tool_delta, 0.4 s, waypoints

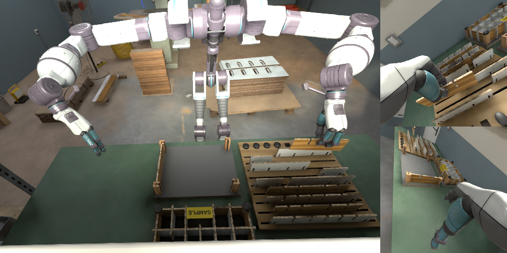R -456 585 512, 0 100 0, 75 0 -66, 119, tips 21 -14 152, 30 130 154, 6 130 155. L 494 600 487, 0 100 -5, 2 5 100, 2, tips 21 -46 153, 30 -67 154, 6 -69 154. Base. Camera 772, -4 71 70, 100 6 0

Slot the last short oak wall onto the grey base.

R500501500t500500500i500500500m500500500 L592494481493500545498t501489497i500508497m500503499 B500500500
